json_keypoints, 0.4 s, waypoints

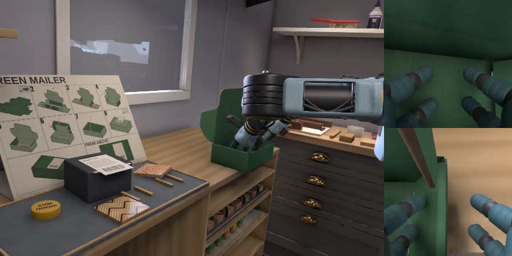R 517 -120 936, 61 1 -79, 1 -100 0, 46, tips 19 -31 131, 19 31 131, -19 31 131, -19 -42 132. L 533 7 915, 50 -35 -79, 0 -91 41, 30, tips 18 23 131, 19 -23 131, -19 -18 127, -19 23 131. Base. Camera 75 956 1226, 56 -80 -22, -81 -58 8
{"right": {"points": [444.0, -120.3, 1031.4, 516.6, -86.9, 936.0, 517.2, -152.5, 936.1], "thumb": [18.7, -30.9, 131.1], "index": [18.6, 30.8, 131.3], "middle": [-18.6, 30.6, 130.7], "ring": [-18.6, -41.9, 131.6]}, "left": {"points": [472.9, 49.1, 1009.3, 533.1, -15.9, 924.7, 533.3, 29.4, 904.5], "thumb": [18.3, 23.1, 131.1], "index": [18.6, -22.8, 131.0], "middle": [-18.6, -18.1, 126.9], "ring": [-18.6, 23.0, 131.0]}, "base": [0.0, 0.0, 0.000]}

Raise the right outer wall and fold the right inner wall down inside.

{"right": {"points": [443.2, -122.7, 1014.3, 518.0, -88.7, 920.9, 518.8, -154.5, 920.7], "thumb": [18.7, -30.7, 130.6], "index": [18.6, 31.5, 130.6], "middle": [-18.6, 30.8, 130.7], "ring": [-18.6, -31.4, 131.5]}, "left": {"points": [473.2, 51.3, 994.0, 533.3, -13.3, 908.9, 533.3, 32.1, 888.9], "thumb": [18.3, 22.6, 130.7], "index": [18.6, -22.6, 131.1], "middle": [-18.6, -63.6, 128.9], "ring": [-18.6, 23.4, 131.0]}, "base": [0.1, -0.1, 0.000]}
